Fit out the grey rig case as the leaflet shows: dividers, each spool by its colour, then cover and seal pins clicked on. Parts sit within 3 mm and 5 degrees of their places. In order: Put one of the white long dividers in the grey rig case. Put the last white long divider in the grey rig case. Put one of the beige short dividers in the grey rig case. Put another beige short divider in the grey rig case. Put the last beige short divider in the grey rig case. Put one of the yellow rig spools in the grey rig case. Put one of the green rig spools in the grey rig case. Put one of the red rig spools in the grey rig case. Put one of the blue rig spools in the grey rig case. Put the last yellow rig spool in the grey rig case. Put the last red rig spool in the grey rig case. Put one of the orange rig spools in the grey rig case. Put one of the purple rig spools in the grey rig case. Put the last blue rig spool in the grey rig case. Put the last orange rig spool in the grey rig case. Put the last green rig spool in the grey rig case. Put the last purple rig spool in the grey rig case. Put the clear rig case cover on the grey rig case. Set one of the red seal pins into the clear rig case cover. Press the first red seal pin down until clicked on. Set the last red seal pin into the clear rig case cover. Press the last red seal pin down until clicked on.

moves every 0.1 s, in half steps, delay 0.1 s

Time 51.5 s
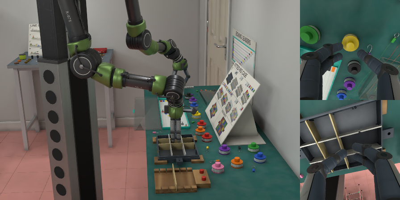C519 R525663612500600497483497401011t500486646i512513647m488514647e441585610 L544665806500600500596500527029t500523646i512478647m488478647e487584729

R488484390504576499500
R486496390503578500500
R484504389500580500500
R486508387500580500500
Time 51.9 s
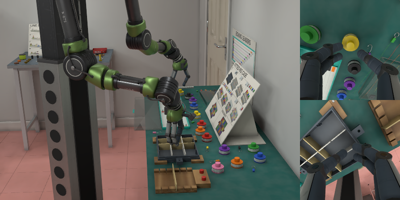C519 R524660595500600501445500417010t500486646i512513647m488513647e435585609 L544665806500600500596500527029t500523646i512478647m488478647e487584729

R486512387499580499500
R484516389499578499500
R484516389497578500500
R486516390497576500500
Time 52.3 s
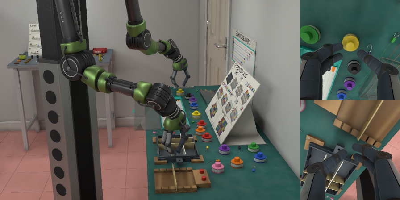C519 R522662577500600501414500448010t500486646i512513647m488513647e433586608 L544665806500600500596500527029t500523646i512478647m488478647e487584729

R488514396497574500500
R489514409497566500500
R490510426499554499500
R493506447499538499500
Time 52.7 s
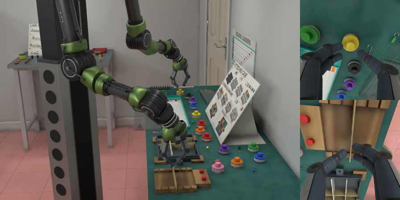C519 R520665561500600501401500485010t500486646i512513647m488513647e434585605 L544665806500600500596500527029t500523646i512478647m488478647e487584729

R495502470
hold
hold
hold
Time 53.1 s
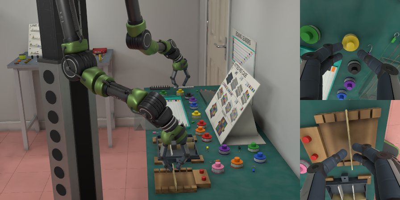C519 R520665556500600500400500498010t500486646i512513647m488513647e435585604 L544665806500600500596500527029t500523646i512478647m488478647e487584729

R497500500
R497502500
R497516500
R497530500
R499538499
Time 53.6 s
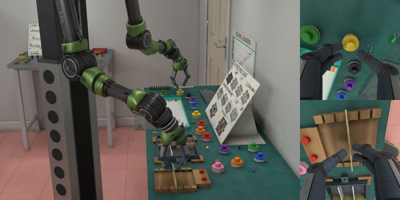C519 R520667556500600500400500498010t500486646i512513647m488513647e435585604 L544665806500600500596500527029t500523646i512478647m488478647e487584729

R499540499t500504500i500495500m500496500
R499528499t500505500i500494500m500495500
R497516500t500505500i500494500m500495500
Rt500505500i500494500m500495500
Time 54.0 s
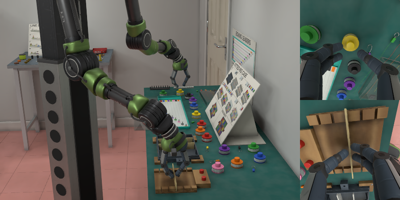C519 R520672555500600500400500498003t500489646i512509647m488510647e437585603 L544665806500600500596500527029t500523646i512478647m488478647e487584729

Rt500501500i500498499m500497500
Rt500506497i500495497m500496498
R497500500t500511494i500491495m500493496
R499488499t500515492i500488494m500490495
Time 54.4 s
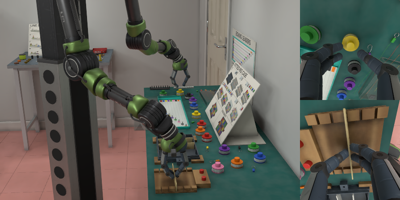C519 R520673556500600500400500498000t500491645i512507647m488507647e437585603 L544665806500600500596500527029t500523646i512478647m488478647e487584729

R499472501500496500500m500490495
R499456514500486503500i500488495
R501448531500472503500
R507450553498454504500
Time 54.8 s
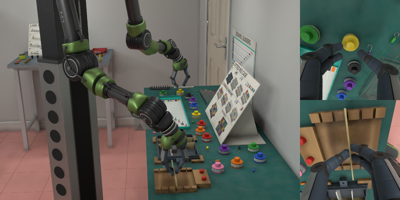C519 R520669557500600500400500494000t500492644i512507647m488507646e436585603 L544665806500600500596500527029t500523646i512478647m488478647e487584729

R510456571500436506500
R510460584500426506500
R510460590500420506500
R510460593501418507500
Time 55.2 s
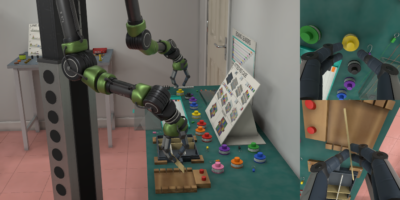C519 R522662568497600498408497462000t500492644i512507647m488507646e435585605 L544665806500600500596500527029t500523646i512478647m488478647e487584729

R511460594501416507500
R511460594499416508500
R511464594499416508500
R511478594499416508500
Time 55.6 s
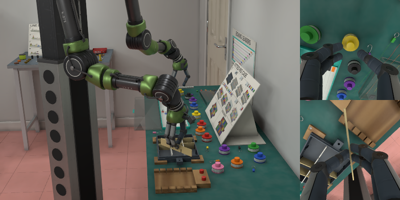C519 R523655583494600495434493425000t500492644i512507647m488507646e437585607 L544665806500600500596500527029t500523646i512478647m488478647e487584729

R510498593501416507500
R510526590501418507500
R508546584501424507500
R505556573501436504500
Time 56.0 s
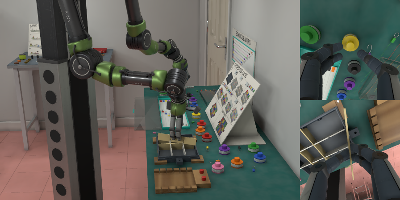C519 R525656597493599491475490404000t500492644i512507647m488507646e442584608 L544665806500600500596500527029t500523646i512478647m488478647e487584729

R505552557501450504500
R502536536501468501500
R499520517t500512494i500487494m500489495
hold
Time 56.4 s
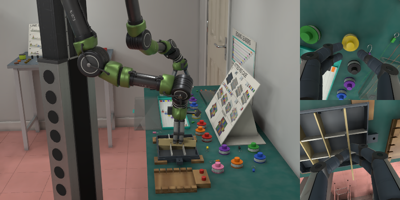C519 R526664606493599490502490401000t500492644i512507647m488507646e448583609 L544665806500600500596500527029t500523646i512478647m488478647e487584729

hold
hold
R496506498501502499500
R497512497500504497500
R497518497
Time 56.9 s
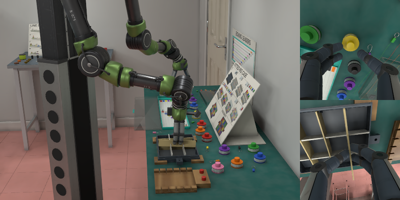C519 R526664606494599490503490401000t500492644i512506647m488507646e449583609 L544665806500600500596500527029t500523646i512478647m488478647e487584729

R497518497
R501518499501502499500
R503518500
R501518499500500497500
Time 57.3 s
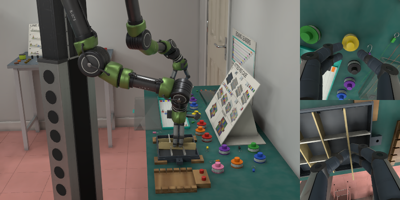C519 R526667606495599490501490400000t500492644i512506647m488507646e449583608 L544665806500600500596500527029t500523646i512478647m488478647e487584729

R497518500500500494500
R494520500501500492500
R492520499501500489500
R493520498499500490500
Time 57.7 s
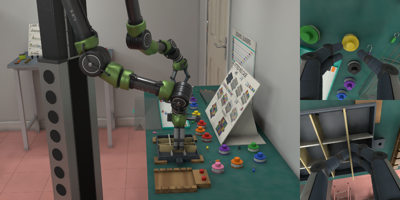C519 R527671606497600491500491400000t500492644i512506647m488507646e449583608 L544665806500600500596500527029t500523646i512478647m488478647e487584729

R494516500501500492500
R497510500
hold
hold
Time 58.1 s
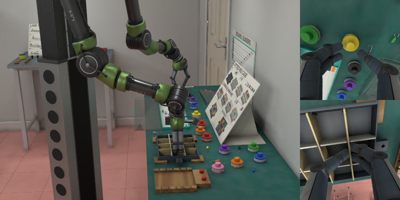C519 R526673606501600491500491400000t500492644i512506647m488507646e447583608 L544665806500600500596500527029t500523646i512478647m488478647e487584729

hold
Rt500506498i500493498m500495498
Rt500499500i500499500m500499500
Rt500498500i500502500m500502500
Rt500497500i500503500m500503500
Rt500497500i500504500m500504500
Rt500495500i500506500m500505500
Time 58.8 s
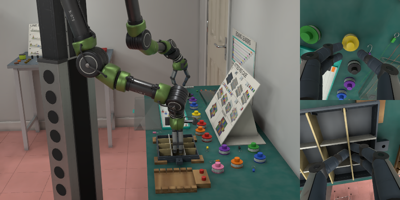C519 R526674606502600491500491400003t500489645i512509647m488509646e447583608 L544665806500600500596500527029t500523646i512478647m488478647e487584729

hold
hold
Rt500499501
Rt500499501
R496488496 L500506500
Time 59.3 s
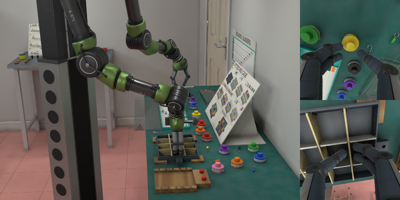C519 R526674606502600491500491400012t500485645i512514647m488514646e447583608 L544665806500600500596500527029t500523646i512478647m488478647e487584729

R498466489m500501500 L503520503
R498450464 L502532506
R500448428 L502538506
R500452388 L500532503t500494500i500506500m500506500
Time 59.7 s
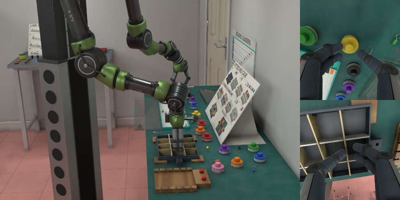C519 R526669603502600491500491400013t500484646i512514647m488514646e446583608 L545668806500600500596500527029t500523646i512478647m488478647e488583730

R502454354 L497522500
R501454339 L499510499
R500454334 Lt500494500i500506500m500506500
R498460353 Lt500494500i500506500m500506500
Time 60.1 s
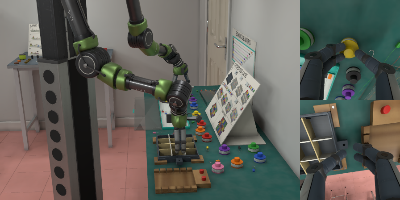C519 R527662581502600491500491400013t500484646i512514647m488515646e449582603 L545672807500600500596500527018t500518646i512483647m488483647e489583732

R499466378 Lt500494500i500506500m500506500
R497476415 L496486496t500499499i500502499m500502499
R497484452 L495466486500506500500t500493497i500505498m500505498
L497442460500518500500t500488494i500509496m500509496
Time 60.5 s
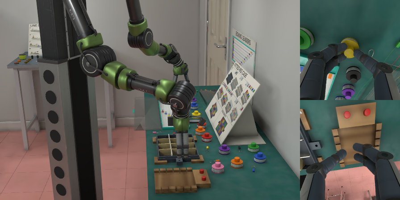C519 R527657563502600491500491400013t500484646i512514647m488515646e454579594 L545671806500600500596500527012t500515646i512486647m488486647e489583732

L498422425500534500500t500484493i500512495m500512495
L498418387500550500500
L499424357500560500500i500512495m500512495
R499500499 L501438339500568500500
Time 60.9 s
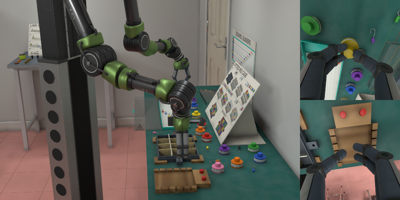C519 R527656561502600491500491400013t500484646i512514647m488515646e455578593 L545660795500600500600500509009t500513645i512487647m488487647e485585723

L503452329501572501500
L505466325500574503500
L507476323500576503500
L507482323500576503500
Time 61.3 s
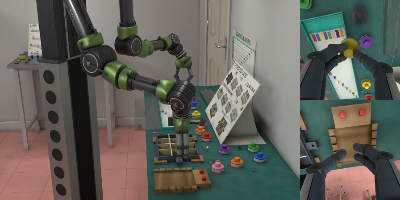C519 R527656561502600491500491400013t500484646i512514647m488515646e455578593 L546652768499600502596502471009t500513645i512487647m488487647e476586708

L507486323499576501500
L508488322499576501500
L508490322499576501500
L508490322500576503500
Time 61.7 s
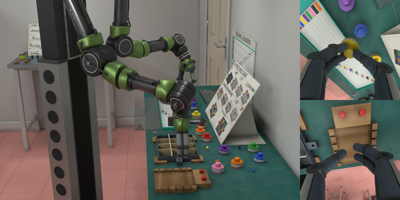C519 R527656561502600491500491400013t500484646i512514647m488515646e455578593 L548650740499600503576503435009t500513645i512487647m488487647e466585701

L508490322500576503500
L507490320500576503500
L508490319499576501500
L504494320497576503500
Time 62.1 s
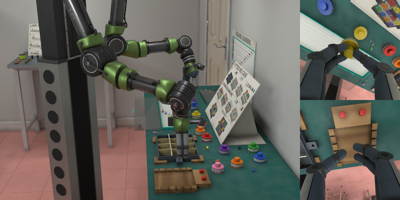C519 R527656561502600491500491400013t500484646i512514647m488515646e455578593 L550648712498600506543506410009t500513645i512487647m488487647e459585705

L500498321497578503500
L491506321497580503500
L483514323496582501500
L474522326494584502500
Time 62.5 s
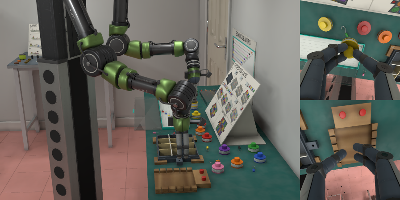C519 R527656561502600491500491400013t500484646i512514647m488515646e455578593 L550648684500600506501506400009t500513645i512487647m488487647e464585711

L468528328494586502500
L465532331493586504500
L462534333493586504500
L460536337493584504500
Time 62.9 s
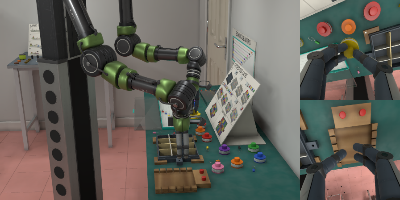C519 R527656561502600491500491400013t500484646i512514647m488515646e455578593 L546653657501600505456505410009t500513645i512487647m488487647e475586710

L460536343493582504500
L462532360494572502500
L467526385494560502500
L477516419496542501500
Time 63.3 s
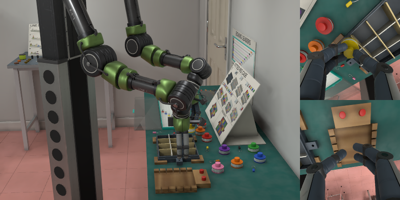C519 R527656561502600491500491400013t500484646i512514647m488515646e455579593 L540658633501600502423502437009t500513645i512487647m488487647e488585700

L486508454
hold
hold
hold
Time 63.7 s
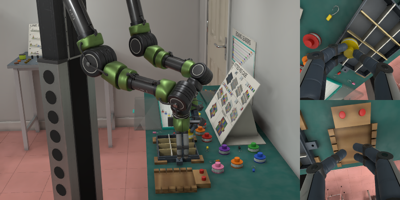C519 R527656561502600491500491400013t500484646i512514647m488515646e455579593 L538660625501600501415501448009t500513645i512487647m488487647e493584693

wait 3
L500500503
R500498503
hold
hold
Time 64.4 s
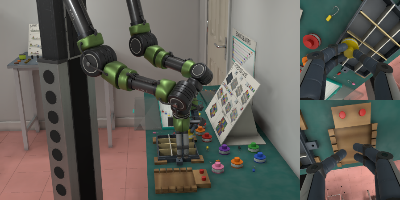C519 R527656561502600491500491400013t500484646i512514647m488515646e455579593 L538660625500600500415500448009t500513645i512487647m488487647e493583693

hold
L499508501500500497500
L497516503503500495500t500487495i500513495m500513495
L497522503
L496522501
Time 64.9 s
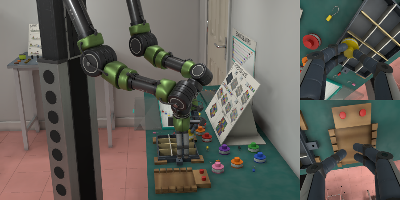C519 R527656561502600491500491400013t500484646i512514647m488515646e455578593 L538661625501600501415502448009t500513645i512487647m488487647e493583693

L499526501
L499530501
L499534501
L499534501t500490496i500509496m500509496
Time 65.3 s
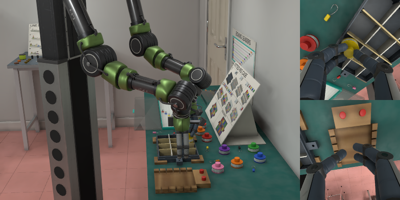C519 R527656561502600491500491400013t500484646i512514647m488515646e455578593 L538666625503600502415503448009t500513645i512487647m488488647e494583692

L499524501t500497499i500503499m500503499
Lt500501500i500499500m500499500
Lt500502500i500498500m500498500
Lt500503500i500497500m500497500
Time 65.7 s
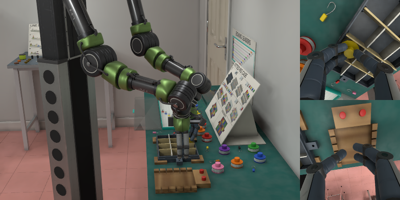C519 R527656561502600491500491400013t500484646i512514647m488515646e455578593 L538670625503600502415503448011t500515645i512486647m488487647e495583691

Lt500504500i500496500m500496500
hold
hold
L499498501t500503500
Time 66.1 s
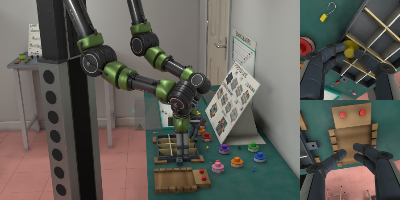C519 R527656561502600491500491400013t500484646i512514647m488515646e455578593 L538670625503600502415503448017t500517645i512483647m488483647e495583691

L499490501t500503500
L499480501
L499480501t500503501
Lt500500501
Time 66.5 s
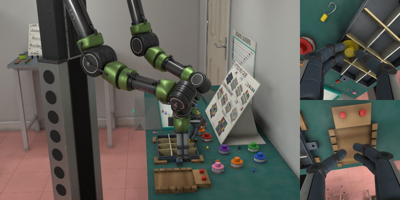C519 R527656561502600491500491400013t500484646i512514647m488515646e455579593 L538669625503600502415503448021t500520645i512482647m488482647e495583691

hold
Lt500499500
hold
hold
L499476501t500503500i500496500m500496500
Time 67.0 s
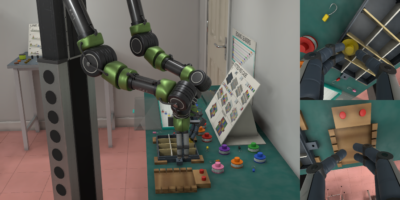C519 R527656561502600491500491400013t500484646i512514647m488515646e455578593 L538668625503600502415503448021t500520646i512482647m488482647e494583692

L499450501
L499422501t500503500
L499406501
L499406501
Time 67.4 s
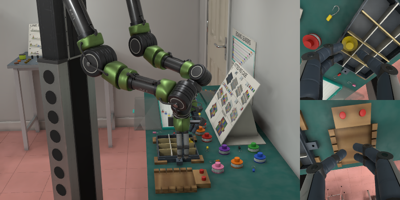C519 R527656561502600491500491400013t500484646i512514647m488515646e455578593 L538660625503600502415503448027t500523646i512478647m488479647e493584693

L499420501
L499448501
L499472501
hold
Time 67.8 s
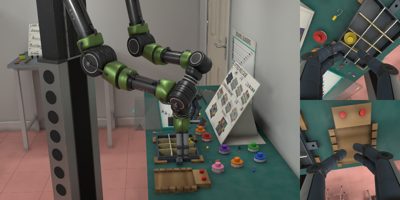C519 R527656561502600491500491400013t500484646i512514647m488515646e455578593 L538648625503600502415503448028t500523646i512478647m488478647e491584695

hold
hold
hold
B501499503
B505495513
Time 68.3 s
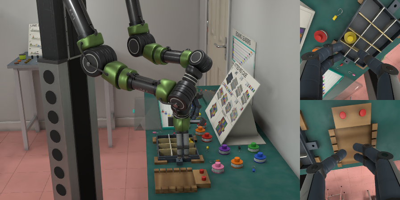C519 R527656561502600491500491400013t500484646i512514647m488515646e455578593 L538647625503600502415503448028t500523646i512478647m488478647e491584695

B510490528
B515484543
B519480555
B523476565
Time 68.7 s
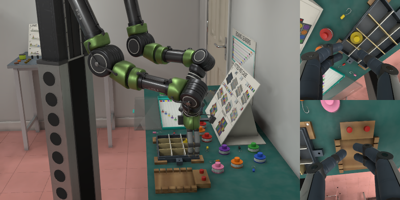C519 R539656564503600491509491401013t500484646i512514647m488515646e462578590 L544647629503600502420503440028t500523646i512478647m488478647e491584694

B526474572
B527473576
B527474576
B526475573
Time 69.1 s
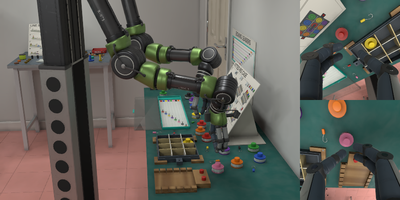C519 R564656574504600492530491405013t500484646i512514647m488515646e482578583 L555648638502600503434503425028t500523646i512478647m488478647e490584691

B524476566
B520479557
L497498503 B516484546
B511489533
